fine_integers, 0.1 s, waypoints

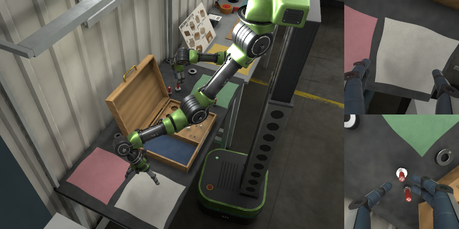R 480 -154 102, 0 0 -100, -65 76 0, 40, tips 0 -29 145, 12 28 147, -12 28 146. L 442 594 105, 0 0 -100, -100 0 0, 126, tips 0 75 145, 12 -74 147, -12 -74 147. Base. Camera 84 1294 1357, 20 -66 -73, -96 -29 0
48022,-15444,10173,10784,-29477,-13,3965,0,-2860,14507,1152,2817,14659,-1152,2814,14618,44214,59371,10518,22199,-22191,-1,12610,0,7518,14543,1152,-7409,14652,-1151,-7409,14652,0,0,0

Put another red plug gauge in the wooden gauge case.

48056,-15555,9417,10786,-29516,50,3983,0,-2866,14502,1151,2909,14623,-1151,2844,14612,44200,59349,10530,22208,-22201,-2,12610,0,7519,14542,1151,-7410,14652,-1152,-7410,14652,4,0,0
